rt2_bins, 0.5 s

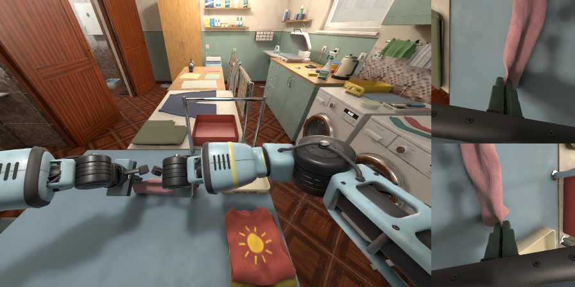R 519 92 893, 50 0 -86, 86 0 50, 2. L 524 294 894, 51 -1 -86, -86 1 -51, 2. Base. Head 0 39. Camera 188 0 1350, 78 0 -63, 0 -100 0

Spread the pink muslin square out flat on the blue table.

0 98 128 106 128 107 128 243 97 128 106 127 107 128 255 128 128 128 128 128
